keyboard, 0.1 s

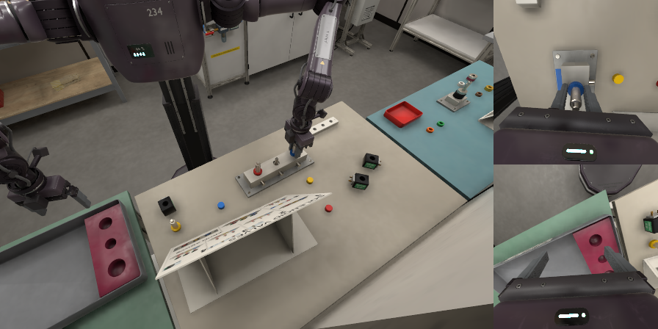R -529 618 302, 0 100 0, 98 0 18, 110. L 164 703 563, 0 100 0, 41 0 -91, 31. Base. Camera 1620, -2 81 58, 100 2 0

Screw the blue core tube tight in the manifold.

L> e12 x31
